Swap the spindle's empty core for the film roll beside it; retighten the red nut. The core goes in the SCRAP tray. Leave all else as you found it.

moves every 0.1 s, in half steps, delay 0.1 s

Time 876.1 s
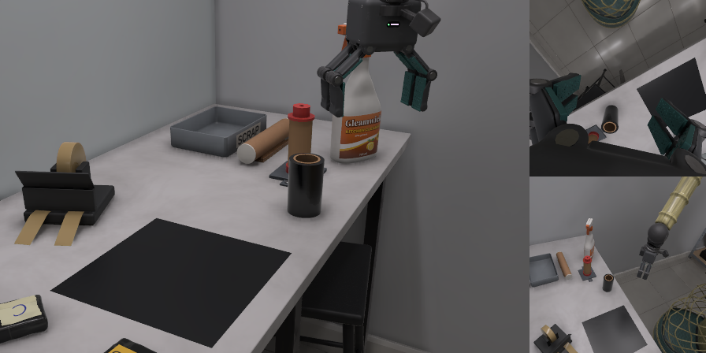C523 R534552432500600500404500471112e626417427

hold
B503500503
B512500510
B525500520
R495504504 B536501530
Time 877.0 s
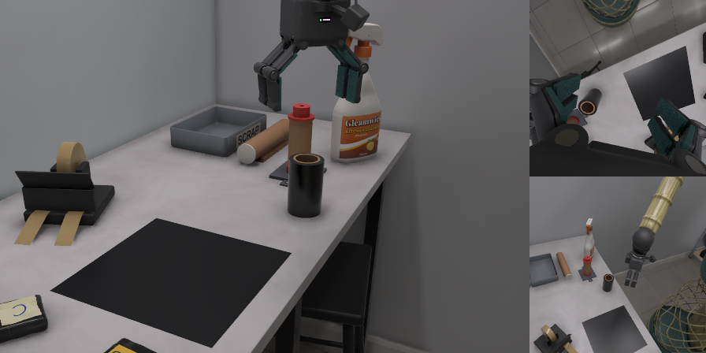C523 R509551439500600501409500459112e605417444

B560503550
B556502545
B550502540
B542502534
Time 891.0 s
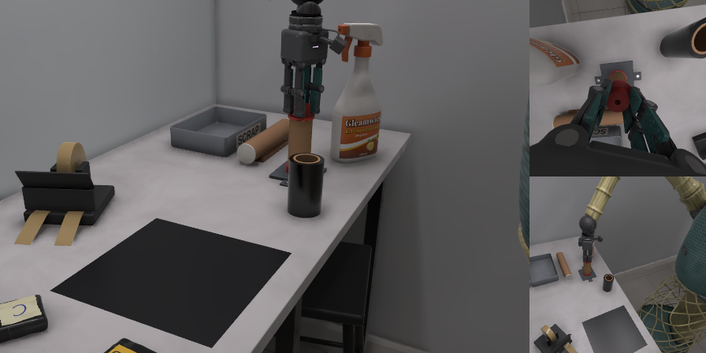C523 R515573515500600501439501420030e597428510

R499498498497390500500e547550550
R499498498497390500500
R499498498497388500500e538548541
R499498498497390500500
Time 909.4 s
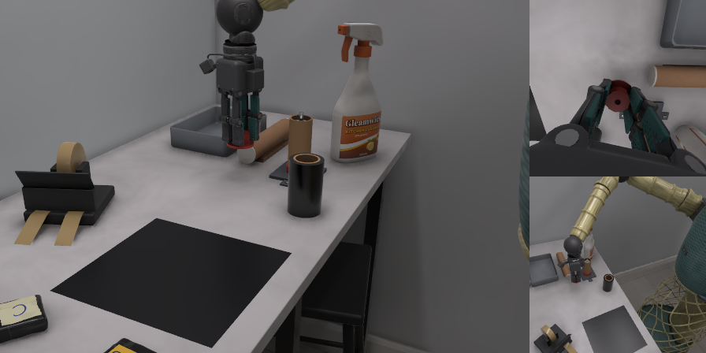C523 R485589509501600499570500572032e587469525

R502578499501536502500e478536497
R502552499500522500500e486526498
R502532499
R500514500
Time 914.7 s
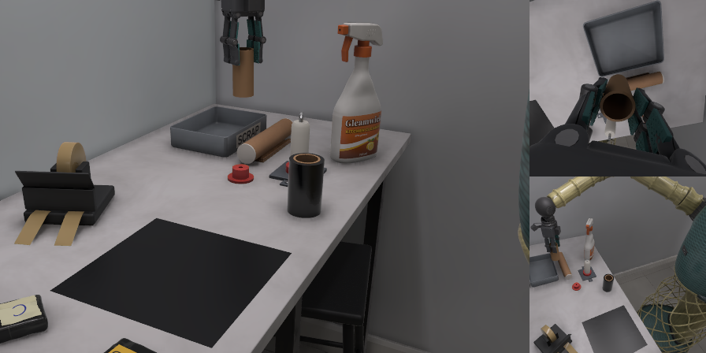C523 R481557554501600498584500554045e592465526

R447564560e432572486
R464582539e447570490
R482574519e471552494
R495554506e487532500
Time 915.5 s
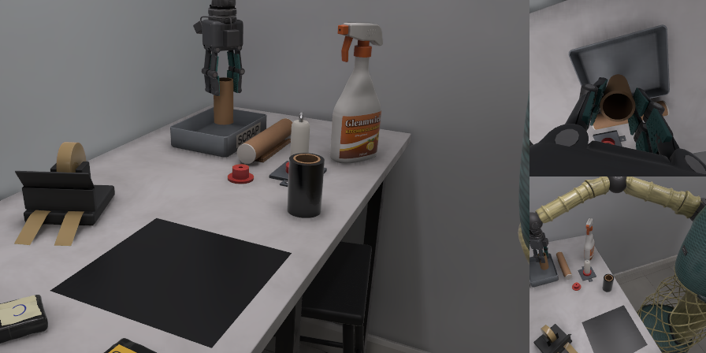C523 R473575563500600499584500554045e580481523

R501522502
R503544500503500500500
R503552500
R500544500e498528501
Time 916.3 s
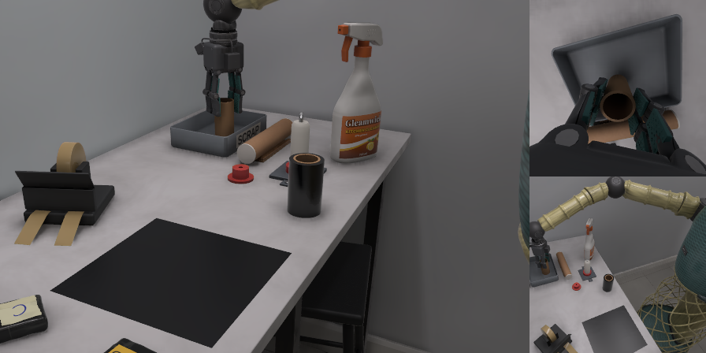C523 R473588564500600501584500554045e578488524

hold
R500502500500500500526
hold
hold
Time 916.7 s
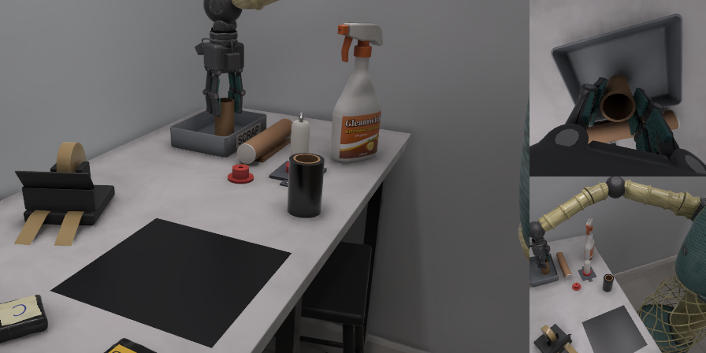C523 R473588564500600501584500554051e578488524

hold
hold
hold
R500486500
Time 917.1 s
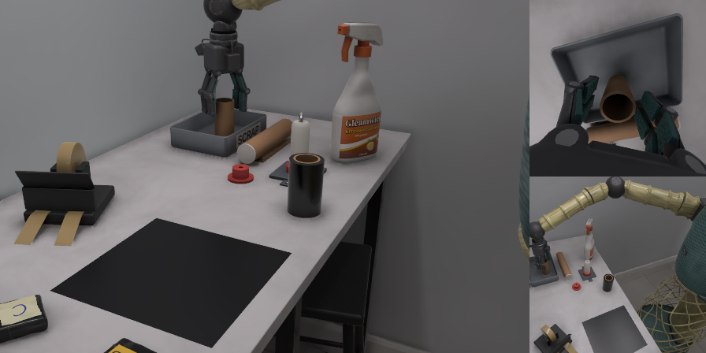C523 R473588564500600501584500554071e578488524

R500460500
R499432498
R501418494
R507426480499500498514e522452503
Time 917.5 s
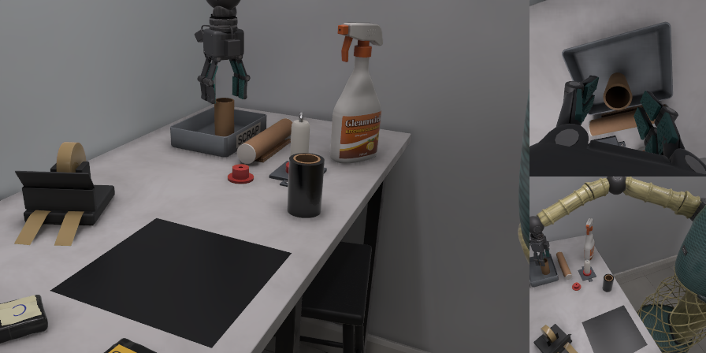C523 R473576563500600501584500554071e580480524

R522444453e540448510
R535468426e548444511
R541484412e550446510
R544496402e549454508
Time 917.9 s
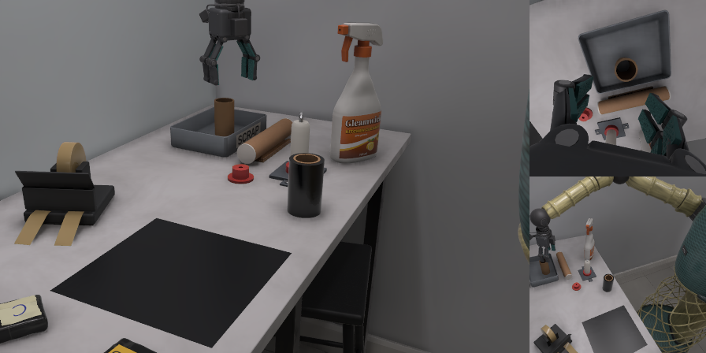C523 R479567550500600501584499554085e590468526

R545500401e545458506
R547502402e538462504
R547500402e533462500
R545500401e528462497
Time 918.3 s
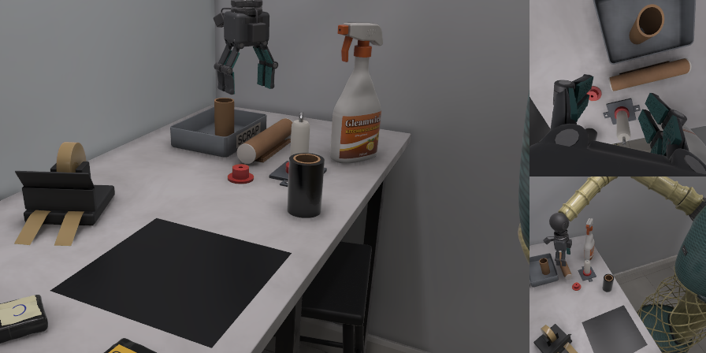C523 R489567529500600501584499554085e598459526

R545500401e522466496
R545500401e519468496
R545500401e514468492
R544500402e511470492
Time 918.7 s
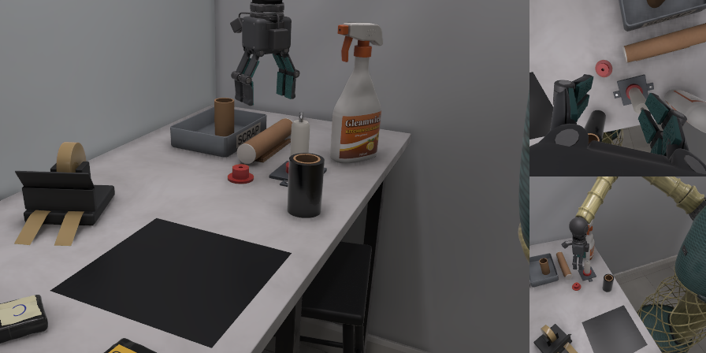C523 R499567507500600501584499554085e603451525

R544500402e507468490
R545500404e502472489
R545502401e498474487
R543512408e486480485
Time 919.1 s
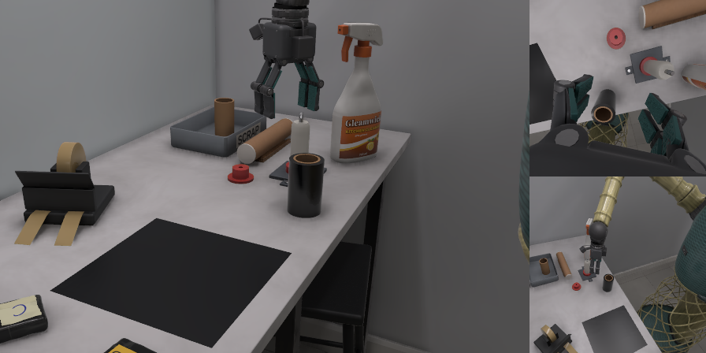C523 R508567489500600501584499554085e603446523

R539528416e479490488
R528540437e472506493
R515546466e476518501
R504534489
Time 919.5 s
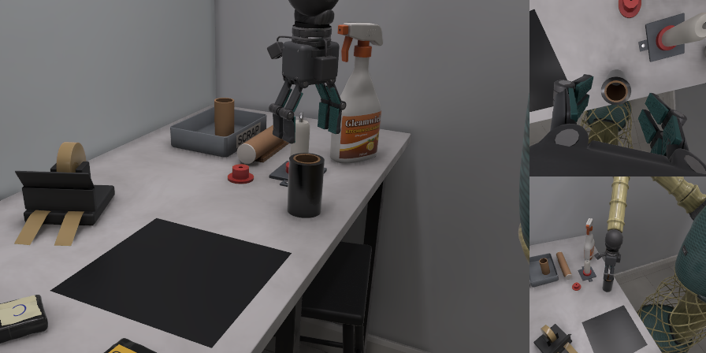C523 R515575473500600501584499554085e598445520

R500516500
hold
hold
R499524498
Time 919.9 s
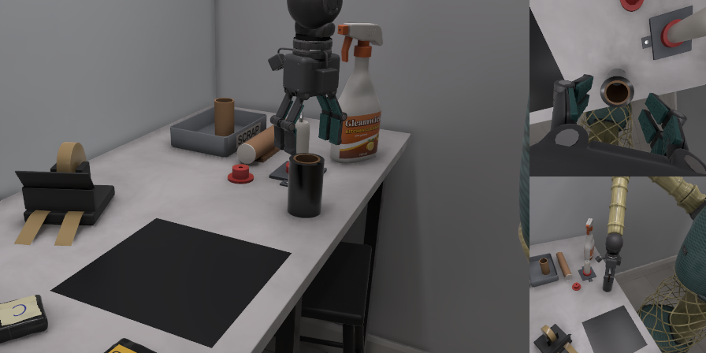C523 R515577473500600501584499554085e597446521

R499550498
R499556498498500501500e480536507
R500546500e485534506
R503526500
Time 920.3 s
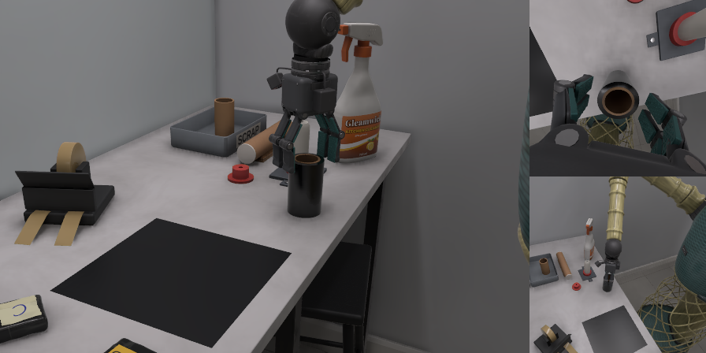C523 R515588473500600500584500554085e592452522

R500508500
hold
R499500498500500500473
hold
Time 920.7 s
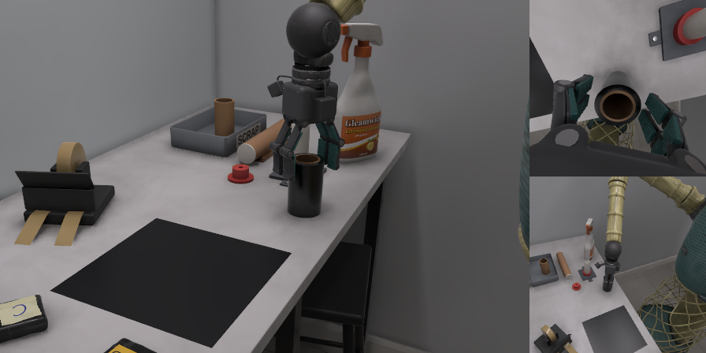C523 R515589473500600500584500554079e592453522

hold
hold
hold
hold
R500472500
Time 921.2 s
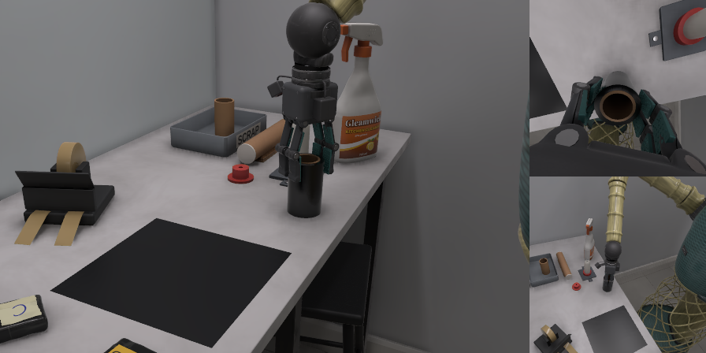C523 R515589473500600500584500555060e592453522

R500440500e528464497
R500412500e538450494
R502398499e544446492
R500390503e550444490
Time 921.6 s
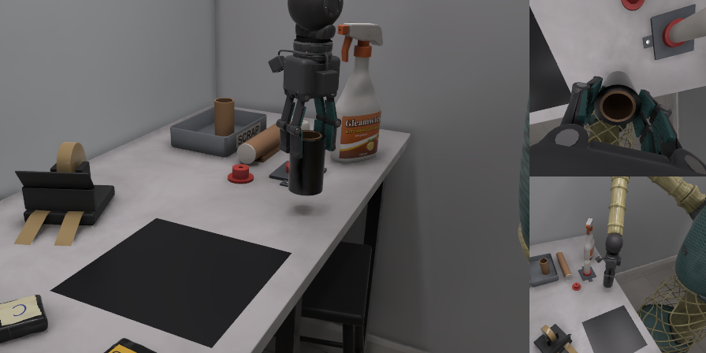C523 R515572473500600500584500554060e599443520

R499392508e550450490
R499402528e555462496
R497416552e557476502
R500450580e554498512
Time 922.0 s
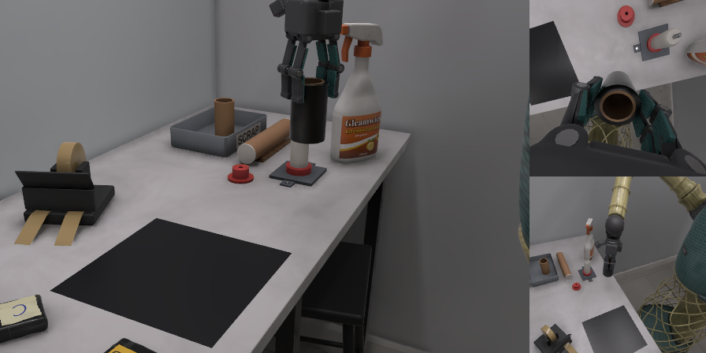C523 R515551479500600500584500554060e612434520

R499478598e546514518
R498496607e538524521
R499500608e533526520
R500504603e529526518
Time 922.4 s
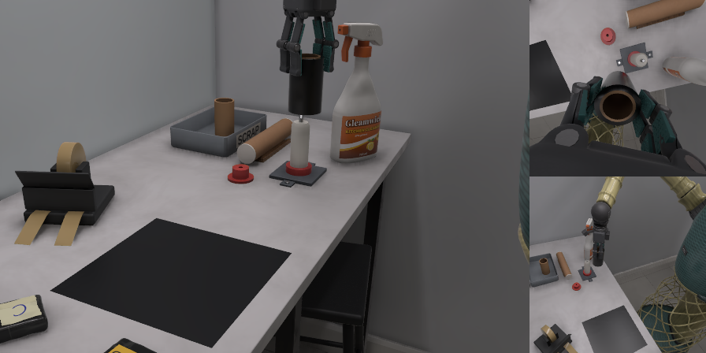C523 R515548501500600499584500554060e621439524

R501510592e519526516
R500522560e507524512
R497530530e496520508
R499522508e495510504
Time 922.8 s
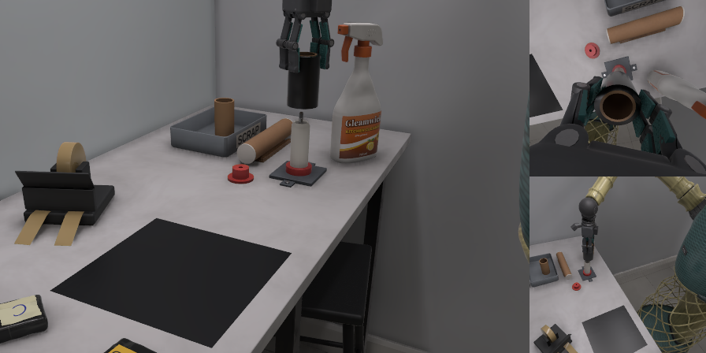C523 R515553515500600499584500554060e623444527

Re497502500
hold
hold
hold
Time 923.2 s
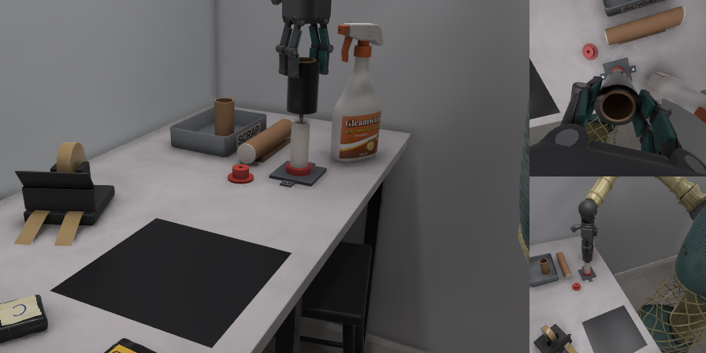C523 R515554516500600500584500554060e623445527

hold
R499498498
hold
R499498498
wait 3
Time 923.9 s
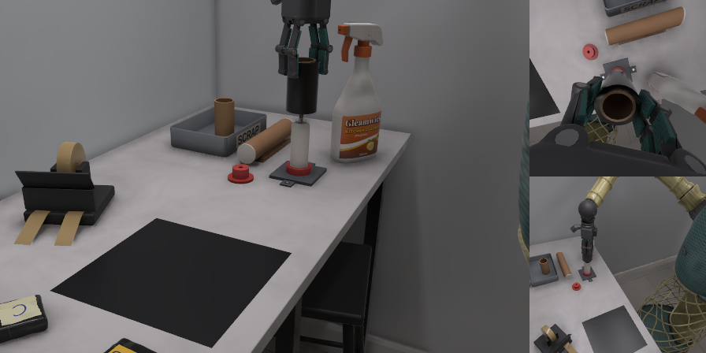C523 R515554515500600500584500554060e623444527

R500514500
R500530500
R500536500
R499536498
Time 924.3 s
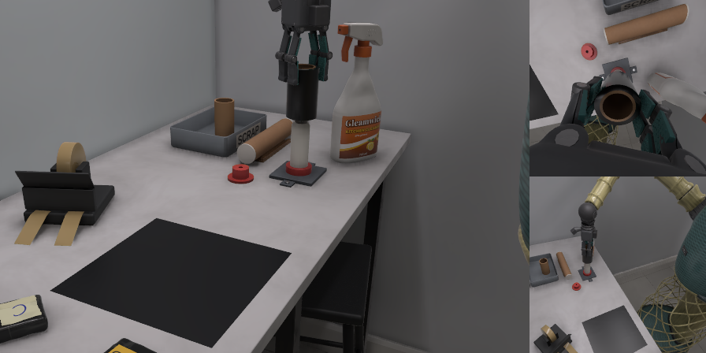C523 R515559516500600500584500554060e621446528

R500546497e486524508
R502556499e486530511
R500562500e483532510
R500562500e482532509
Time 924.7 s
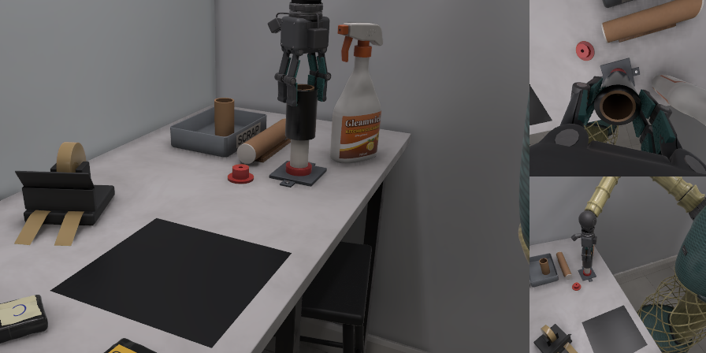C523 R515569515500600500584500554060e619451529

R502558499e482530506
R502548499e484524505
R502536499e488520504
R499524498e492514503
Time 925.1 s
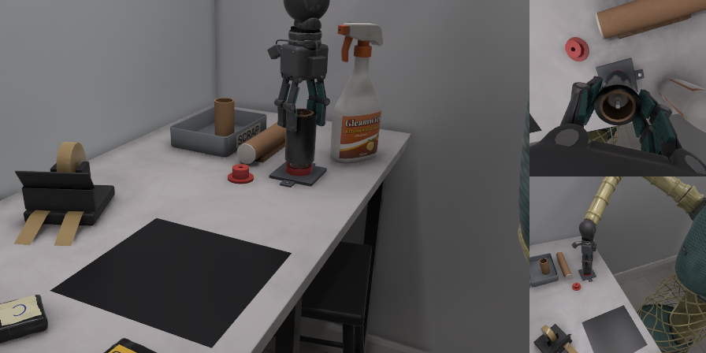C523 R515582515500600500584500554060e614458531

R499512498
hold
hold
R500502500502500499522
hold
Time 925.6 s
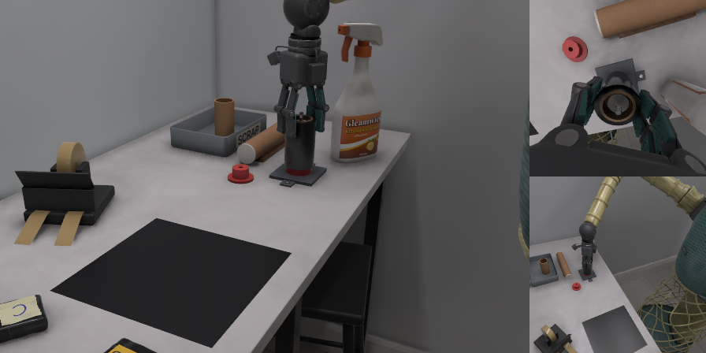C523 R515583515500600500584500554060e614459531

R500502500500500500500
hold
hold
hold
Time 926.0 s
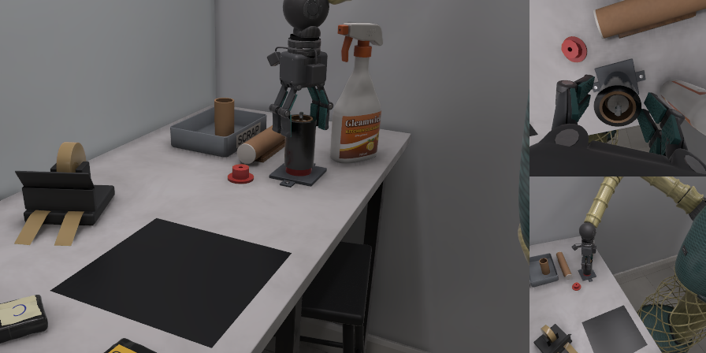C523 R515584516500600500584500554082e614459531

R499486498
R500462500
R499438498e518470494
R496424498e521466492
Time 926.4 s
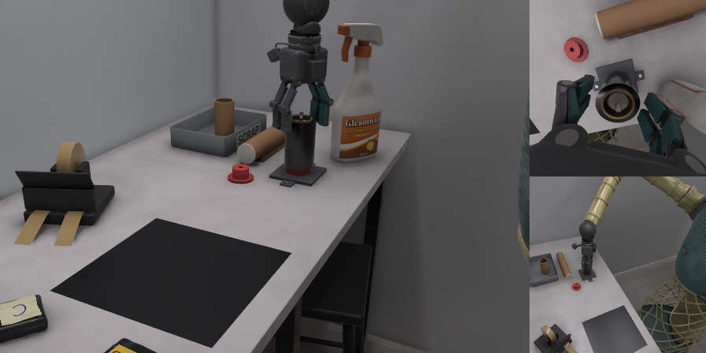C523 R515580516500600500584500554082e615457530

R475436494500500500481e496472488
R440460487e456488485
R414482479e427502482
R403496478e413512480
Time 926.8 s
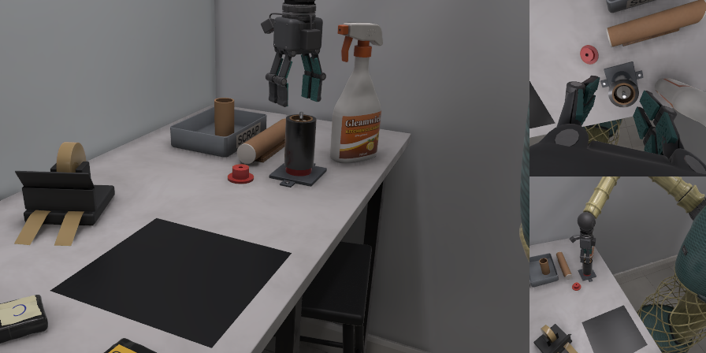C523 R507567514500600500584500554063e609452527

R409512478e413522480
R418532481e417534482
R438560487e432546489
R464582492e449552496
